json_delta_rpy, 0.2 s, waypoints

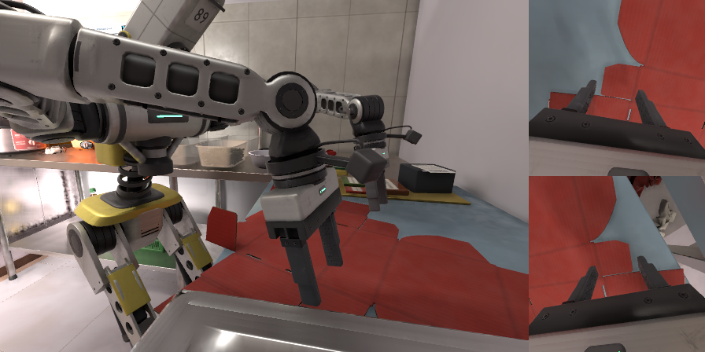R 583 -147 56, 26 8 -96, 1 -100 -8, 69. L 588 179 57, 25 -8 -96, -4 -100 7, 69. Base. Camera 677 -424 249, -53 81 -24, 83 55 1

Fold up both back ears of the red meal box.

{"right": {"position": {"x": -0.1, "y": 2.7, "z": -20.0}}, "left": {"position": {"x": -0.1, "y": -1.6, "z": -20.0}}, "base": {"forward": 0.0, "left": 0.1, "turn_left": 0.0}}
